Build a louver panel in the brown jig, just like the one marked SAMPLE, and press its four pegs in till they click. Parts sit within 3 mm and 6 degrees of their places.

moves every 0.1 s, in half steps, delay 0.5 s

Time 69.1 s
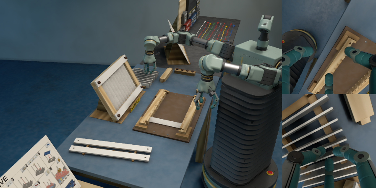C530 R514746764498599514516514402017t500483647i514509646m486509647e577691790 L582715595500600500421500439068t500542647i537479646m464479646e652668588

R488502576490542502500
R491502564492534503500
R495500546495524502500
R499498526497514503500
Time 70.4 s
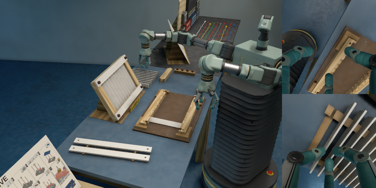C530 R509749792500600500464500407017t500483647i514509646m486509647e580693794 L582715595500600500421500439068t500542647i537479646m464479646e652668588

R504534500
R504524500
hold
hold
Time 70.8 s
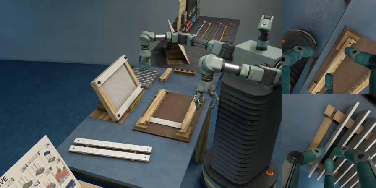C530 R509753792500600500464500407017t500483647i514509646m486509647e580694794 L582715595500600500421500439068t500542647i537479646m464479646e652668588

Rt500505500i497498500m504498500
Rt500506500i496497500m504497500
Rt500506500m504497500
Rt500506500i496497500m505497500
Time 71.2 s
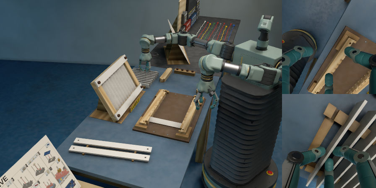C530 R509758792500600501464501407017t500483647i514509646m486509647e580695794 L582715595500600500421500439068t500542647i537479646m464479646e652668588

Rt500501499i496497500m500499500
Ri495497500
Ri494496499
Ri494496499
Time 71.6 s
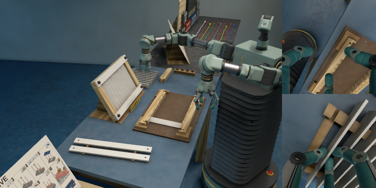C530 R509759792500600501464501407011t500488647i512507647m488507647e580695795 L582715595500600500421500439068t500542647i537479646m464479646e652668588

Rt500510495i490493493m511494494
Rt500517491i482488486m520488487
R504492500t500523486i476484478m526485480
R504478500t500522487i478485480
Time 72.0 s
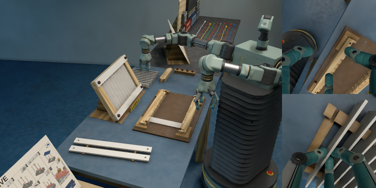C530 R509759792500600501464501407008t500487647i509506648m489507647e580695795 L582715595500600500421500439068t500542647i537479646m464479646e652668588

R503460499i478485481m523486482
R503444499
R503438499
R506436496
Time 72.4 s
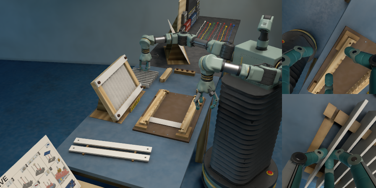C530 R509759792500600501464501407001t500489646i504505646m493505645e580695795 L582715595500600500421500439068t500542647i537479646m464479646e652668588

R509438491503496499500
R517452477503488499500
R525468459505480498500
R537484437508470497500
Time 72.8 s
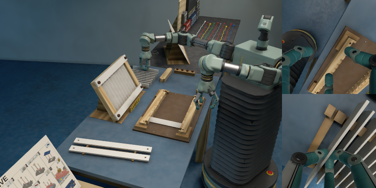C530 R509752792500600501464500407000t500490646i504505646m494505645e580694795 L582715595500600500421500439068t500542647i537479646m464479646e652668588

R544492421510460498500
R551496409512454499500
R555498406512452499500
R557500403511452500500
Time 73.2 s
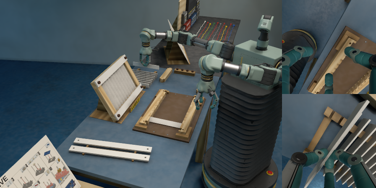C530 R510745790500600501467501406000t500490646i504505646m494505645e580693795 L582715595500600500421500439068t500542647i537479646m464479646e652668588

R557500403511452500500
R557500403511450500500
R557500403513450501500
R557500403512450503500
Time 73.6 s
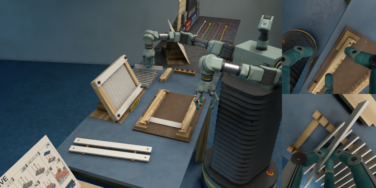C530 R517744776500600508491508401000t500490646i504505646m494505645e583695797 L582715595500600500421500439068t500542647i537479646m464479646e652668588

R557500403511450505500e476480474 Le493502506
R557500403509450504500
R557498401509450504500
R559500402511450505500
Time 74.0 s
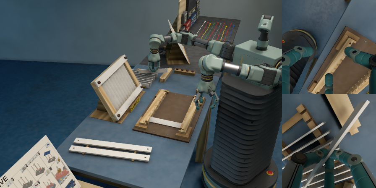C530 R525745760497599514517515403000t500490646i504505646m494505645e582694796 L582715595500600500421500439068t500542647i537479646m464479646e652668588

R557500403510450507500
R556500404509450509500
R552500407508450508500
R548500407508450508500
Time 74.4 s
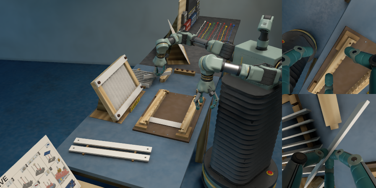C530 R532745747491598518539520410000t500490646i504505646m494505645e579693794 L582715595500600500421500439068t500542647i537479646m464479646e652668588

R545500408508450508500
R541500409505450509500
R537502411505450509500
R535500412504450511500
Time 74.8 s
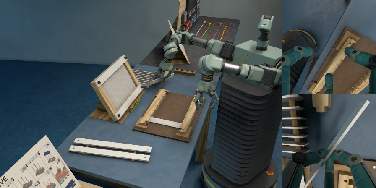C530 R540746729480596521563528428000t500490646i504505646m494505645e573688785 L582715595500600500421500439068t500542647i537479646m464479646e652668588

R531500415504450511500e471480428
R527500416503450512500e473480427
R523500418501452512500e478482431
R519502419501452512500
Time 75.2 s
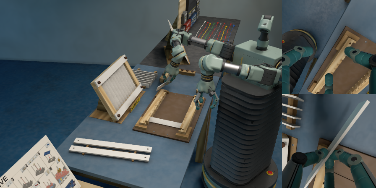C530 R545746716472594518577534446000t500490646i504505646m494505645e568685777 L582715595500600500421500439068t500542647i537479646m464479646e652668588

R516502420501450512500
R511500422501450512500
R508500423499450513500
R505500425497450512500
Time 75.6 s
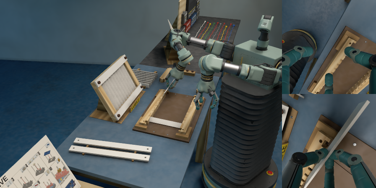C530 R549746703462592512587540469000t500490646i504505646m494505645e563682766 L582715595500600500421500439068t500542647i537479646m464479646e652668588

R502500426497450512500
R498500427497450512500
R495500428496450514500
R493500427494450513500
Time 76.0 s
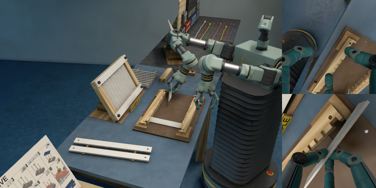C530 R550747690455589502589545494000t500490646i504505646m494505645e560680756 L582715595500600500421500439068t500542647i537479646m464479646e652668588

R492500429495450511500
R492500429493450510500
R492500429493450510500e496514489
R492502429491450511500e496514494
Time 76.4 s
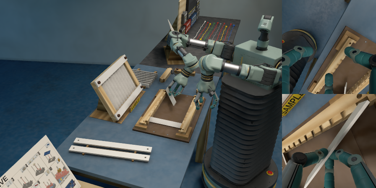C530 R549748676450586486583552520000t500490646i504505646m494505645e558680749 L582715595500600500421500439068t500542647i537479646m464479646e652668588

R492500429491450511500
R492502431490450509500
R490500430490450509500
R490500430490450509500
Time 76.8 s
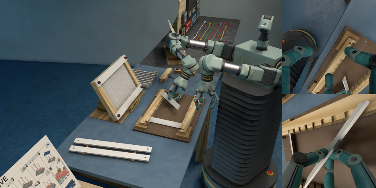C530 R547748664451582470572557539000t500490646i504505646m494505645e557683748 L582715595500600500421500439068t500542647i537479646m464479646e652668588

R490500430490452509500
R491500432489452506500
R492500435489456506500
R492498444489462504500
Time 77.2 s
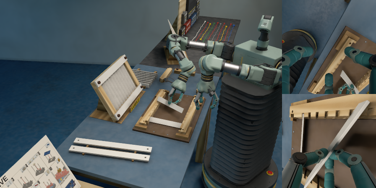C530 R546749654457578456558562553000t500490646i504505646m494505645e557684747 L582715595500600500421500439068t500542647i537479646m464479646e652668588

R495498456492470503500
R497498472495480502500
hold
hold
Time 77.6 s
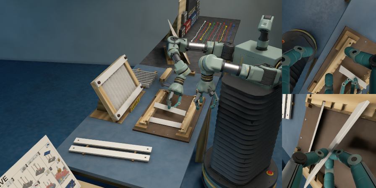C530 R544749642467574442540567563000t500490646i504505646m494505645e556688745 L582715595500600500421500439068t500542647i537479646m464479646e652668588

hold
hold
hold
R503502499497500503500
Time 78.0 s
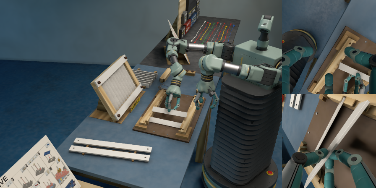C530 R543749636476571434529570565000t500490646i504505646m494505645e556689743 L582715595500600500421500439068t500542647i537479646m464479646e652668588

R502508496496498505500
R502514496493498506500e499516497
R502514496493498506500
R498510499
R497506501
R497504501500500504500
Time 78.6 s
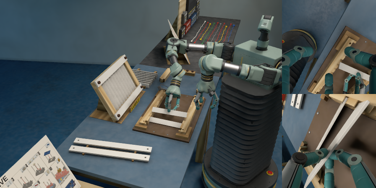C530 R542750635477571433528571565000t500490646i504505646m494505645e556690743 L582715595500600500421500439068t500542647i537479646m464479646e652668588

R500508500501500507500
R502510496
R504510491
R501510487501500503500
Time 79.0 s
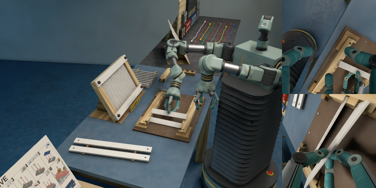C530 R542752635475568431525573563000t500490646i504505646m494505645e556692743 L582715595500600500421500439068t500542647i537479646m464479646e652668588

R500512485
R497514483
R497516481
R497516481
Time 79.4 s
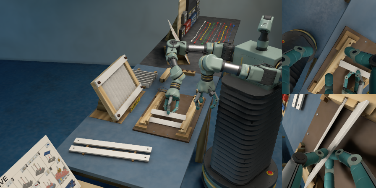C530 R541753635474567431523574563000t500490646i504505646m494505645e556693743 L582715595500600500421500439068t500542647i537479646m464479646e652668588

R498514484
hold
hold
R503500497
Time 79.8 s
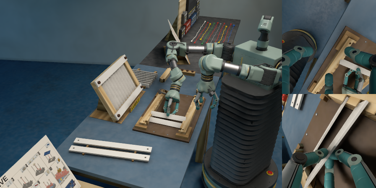C530 R540756632473567431522574564000t500490646i504505646m494505645e555695740 L582715595500600500421500439068t500542647i537479646m464479646e652668588

hold
hold
Rt500516491i483488486m517489487
Rt500506497i494496496m506496496
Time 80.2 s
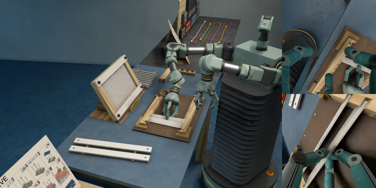C530 R540758630473568431522574564000t500490646i504505646m494505645e555696738 L582715595500600500421500439068t500542647i537479646m464479646e652668588

Rt500499500i501500500m499500500
Rt500498500i502501500m498501500
Rt500497500i502501500m497501500
Rt500497500i503502500m497502500
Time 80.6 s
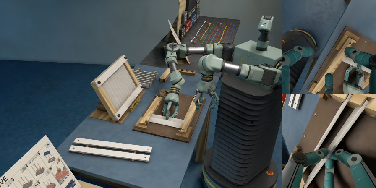C530 R540759630473567431522574564000t500490646i504505646m494505645e555697737 L582715595500600500421500439068t500542647i537479646m464479646e652668588

Rt500495499i508503500m496502500
Rt500497500m496502501
Rm496501501
hold
R503494503i501500501
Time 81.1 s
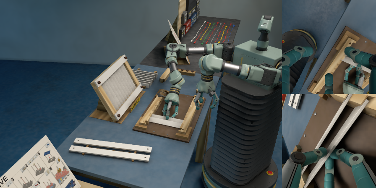C530 R540759630473568431522574564006t500486647i506506646m491506645e555697737 L582715595500600500421500439068t500542647i537479646m464479646e652668588

R508480517
R515462531
R515442535i500499500
R514432532500502500500e504458530
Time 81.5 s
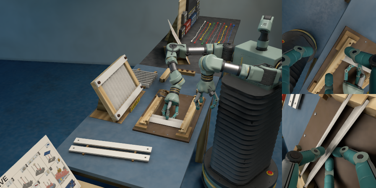C530 R540759630473568431522574564017t500483647i514509646m487508646e555697737 L582715595500600500421500439068t500542647i537479646m464479646e652668588

R505440537503512499500e505458524
R498456545505522498500
R492474558509534495500
R487484569511542494500
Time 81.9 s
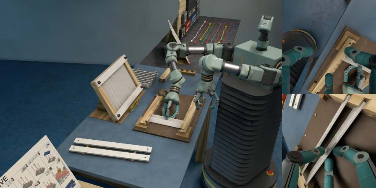C530 R540757632473568431523574564018t500483647i514509647m486508646e555696739 L582715595500600500421500439068t500542647i537479646m464479646e652668588

R486488577511548494500
R485488579511550494500
R485490579510550491500
R485490579510550491500
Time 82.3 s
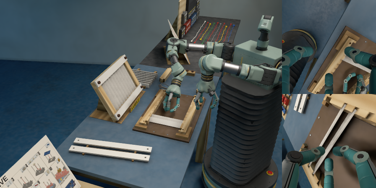C530 R541747639469569434527573563018t500482647i515508647m486508646e557689746 L583715595500600500421500439068t500542647i537479646m464479646e652668588

R483490578510550491500e505476513
R483490578510550491500
R482490580509550491500
R482490580508550488500
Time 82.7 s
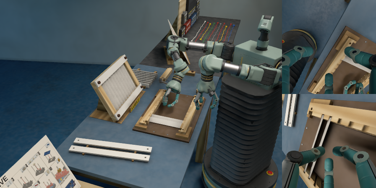C530 R539746649458573446543569559018t500483647i515508647m486508646e557687749 L582715595500600500421500439068t500542647i537479646m464479646e652668588

R482490580508550488500
R482490580506552487500
R482490580505552489500
R483490578505550489500
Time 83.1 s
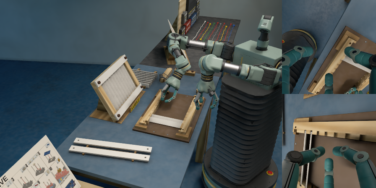C530 R535745662449577462561563548018t500483647i515508647m486508646e558684753 L582715595500600500421500439068t500542647i537479646m464479646e652668588

R483490578503550488500
R482492580504550486500
R480492579502550486500
R480492579501550487500e509494524
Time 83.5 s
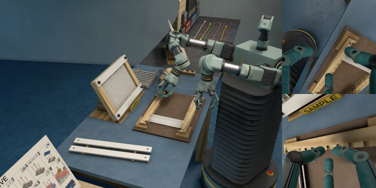C530 R532744677447583482578556528018t500483647i515508647m486508646e560682757 L582715595500600500421500439068t500542647i537479646m464479646e652668588

R480494579501550487500
R482494580499550488500
R479494581499550488500
R479496581497550488500
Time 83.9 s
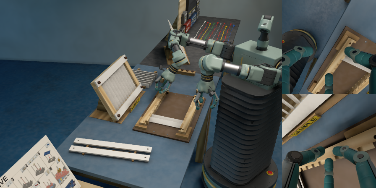C530 R529743690450586497586550507018t500483647i515508647m486508646e562681762 L582715595500600500421500439068t500542647i537479646m464479646e652668588

R479498581497550488500
R479498581495550487500
R479498581494550489500
R482498580494550489500
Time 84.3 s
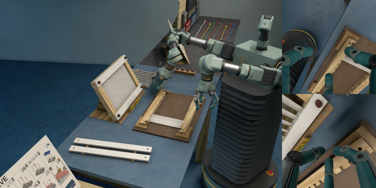C530 R526743701456589508588545486018t500483647i515508647m486508646e563681766 L582715595500600500421500439068t500542647i537479646m464479646e652668588

R481500581493550490500
R481500581493550490500
R481502581492550492500
R481502581491550491500
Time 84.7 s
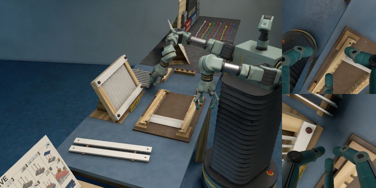C530 R523743715466592517584538461018t500483647i515508647m486508646e565682771 L582715595500600500421500439068t500542647i537479646m464479646e652668588

R479502581491550491500
R479504582490550493500
R480504583490550493500
R480504583489550495500
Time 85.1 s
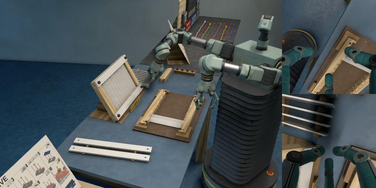C530 R520744729478595521570531435018t500483647i515508647m486508646e569685779 L582715595500600500421500439068t500542647i537479646m464479646e652668588

R480504583489550495500
R480504583488550497500
R480504583488550497500
R482504584487550499500
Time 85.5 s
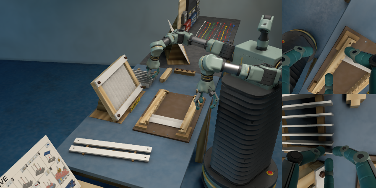C530 R517744740487597521554524419018t500483647i515508647m486508646e571687782 L582715595500600500421500439068t500542647i537479646m464479646e652668588

R483504582487550499500
R482504584489550500500
R480502583488550501500
R481502581488550501500
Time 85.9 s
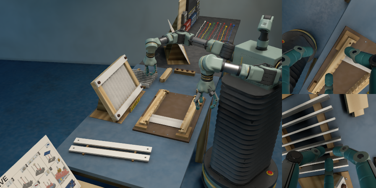C530 R514746753495598517530518406018t500483647i515508647m486508646e574689786 L582715595500600500421500439068t500542647i537479646m464479646e652668588

R484504580488548503500
R486504577488546503500
R489502565492538503500
R491500551494532504500
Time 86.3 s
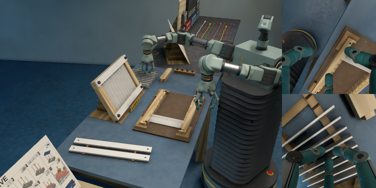C530 R511747768501600510500510400018t500483647i515508647m486508646e576692790 L582715595500600500421500439068t500542647i537479646m464479646e652668588

R495498531497520503500
R499496517
hold
hold
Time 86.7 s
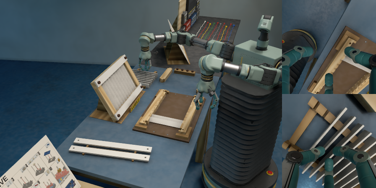C530 R508748781501600503474503403018t500483647i515508647m486508646e577692791 L582715595500600500421500439068t500542647i537479646m464479646e652668588

hold
hold
hold
hold
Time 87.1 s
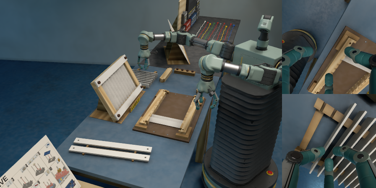C530 R507749786500600500463500407018t500483647i515508647m486508646e578693791 L582715595500600500421500439068t500542647i537479646m464479646e652668588

R503496497
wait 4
R504508500
R504522500
R504532500
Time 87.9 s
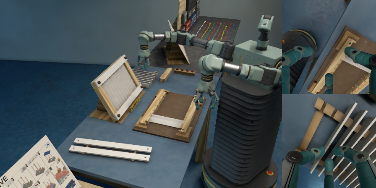C530 R507749786500600500463500407018t500483647i515508647m486508646e578693791 L582715595500600500421500439068t500542647i537479646m464479646e652668588

R504536500500500500500
R504536500
R505534498
R504524500
hold
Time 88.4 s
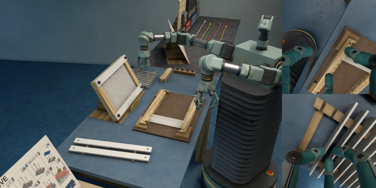C530 R507751786500600500463500407018t500483647i515508647m486508646e578693791 L582715595500600500421500439068t500542647i537479646m464479646e652668588

hold
Rt500504500i496498500m503498501
Rt500505500i495497500
Rt500505500m504498500
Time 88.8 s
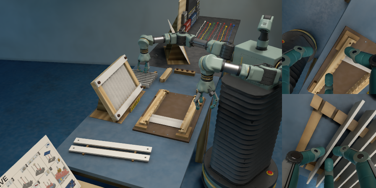C530 R507757786500600501463501407018t500483647i515508647m486508646e577694791 L582715595500600500421500439068t500542647i537479646m464479646e652668588

Rt500505500i495497500m505497500
Rt500501500i495497500m505497500
Ri495497499m501499499
R503496499t500502499i498498499m502498499
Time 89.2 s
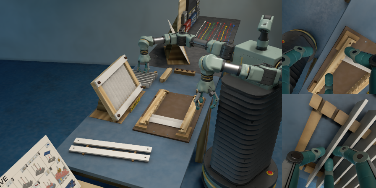C530 R507759786500600500463500407013t500485647i512507647m487507647e577695791 L582715595500600500421500439068t500542647i537479646m464479646e652668588

Rt500511495i490493493m511493493
Rt500519490i482488486m520488487
Rt500523486i475484479m525485480
R505492498
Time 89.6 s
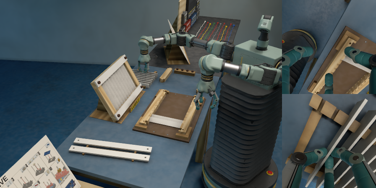C530 R507758786500600500463500407006t500487647i509506648m491506648e578695792 L582715595500600500421500439068t500542647i537479646m464479646e652668588

R505476498i476485480
R503460499
R503444499
R503438499
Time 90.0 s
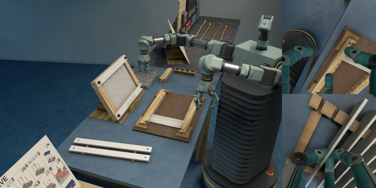C530 R507759786500600500463500407001t500489647i506505646m494505646e577695791 L582715595500600500421500439068t500542647i537479646m464479646e652668588

R506436496500498500500
R508438492503496499500
R516452479503488499500
R526468461505480498500
